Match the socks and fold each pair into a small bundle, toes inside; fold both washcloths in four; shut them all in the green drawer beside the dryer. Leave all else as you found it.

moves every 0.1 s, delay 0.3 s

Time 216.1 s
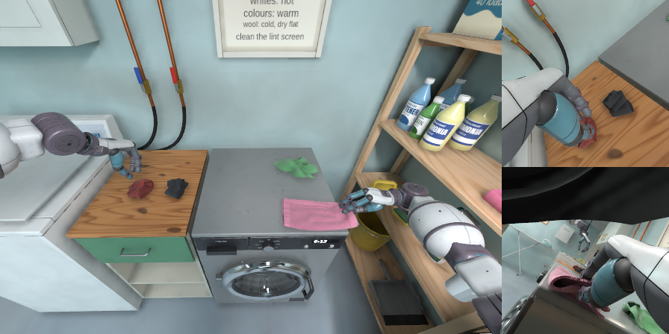C540 R592658370425566500434425500000t522545654i531565655m505563656e629619269 L389620382500600500483500402014t521459653i529424655m506424655e331537258 E500540

R486480500500500487500
R486482500500501489500
R489486499500501492500
R493492499500500495500
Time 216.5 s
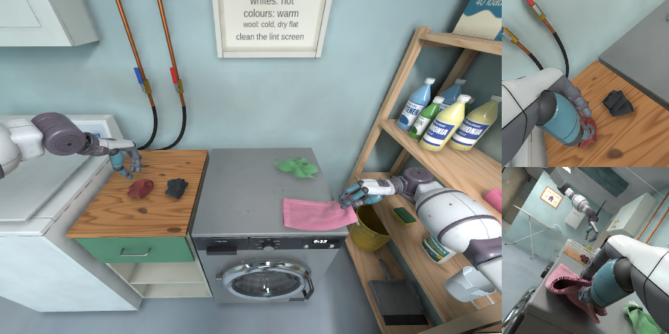C540 R588650370439579500421439500000t522545654i531565655m505563655e637613265 L389620382500600500483500402014t521459653i529424655m506424655e331537258 E500540

R497496500
hold
hold
hold
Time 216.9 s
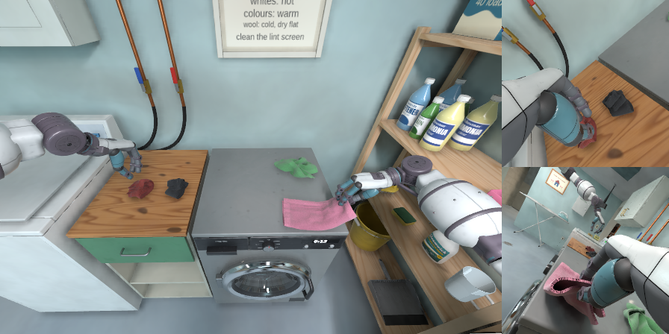C540 R584644369450586500414450500000t522545654i531565655m505563655e641609264 L389620382500600500483500402014t521459653i529424655m506424655e331537258 E500540

hold
hold
R498498500500500498500
R494495500500500495500
R490492500500500492500
